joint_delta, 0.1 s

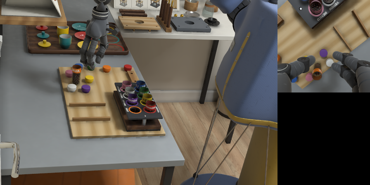R joints 124 14 -112 102 -66 27 120, 724 74 155, 3 6 -100, 52 85 7, 40, tips 0 -32 176, 15 31 179, -15 30 178. Torso joints 507. Base. Camera 728 1701 960, -10 -86 -49, -99 4 13

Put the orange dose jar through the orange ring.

R495515471472503498451501i500500500m500500500
